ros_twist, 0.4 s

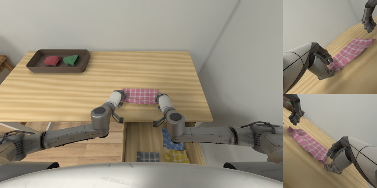R 488 -104 877, 40 6 -91, 90 15 41, 27, tips 15 29 134, 25 72 135, 6 72 135, -11 72 132. L 508 117 881, 40 -11 -91, -88 24 -41, 26, tips 15 -30 134, 25 -72 136, 6 -72 135, -11 -72 131. Base. Head 0 56. Camera 125 0 1522, 56 0 -83, 0 -100 0

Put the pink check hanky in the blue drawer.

right_twist: {linear: {x: 0.001, y: -0.054, z: 0.050}, angular: {x: -0.01, y: 0.09, z: -0.01}}
right_gripper: {position: 0.027}
right_thumb: {thumb_x: 0.000, thumb_y: 0.000, thumb_z: 0.000}
right_index: {index_x: 0.000, index_y: 0.000, index_z: 0.000}
right_middle: {middle_x: 0.000, middle_y: 0.000, middle_z: 0.000}
right_ring: {ring_x: 0.000, ring_y: 0.000, ring_z: 0.000}
left_twist: {linear: {x: 0.001, y: 0.017, z: 0.036}, angular: {x: 0.04, y: 0.09, z: -0.29}}
left_gripper: {position: 0.026}
left_thumb: {thumb_x: 0.000, thumb_y: 0.000, thumb_z: 0.000}
left_index: {index_x: 0.000, index_y: 0.000, index_z: 0.000}
left_middle: {middle_x: 0.000, middle_y: 0.000, middle_z: 0.000}
left_ring: {ring_x: 0.000, ring_y: 0.000, ring_z: 0.000}
cmd_vel: {linear: {x: 0.000, y: 0.000}, angular: {z: 0.000}}
head: {pan: 0.00, tilt: 0.00}
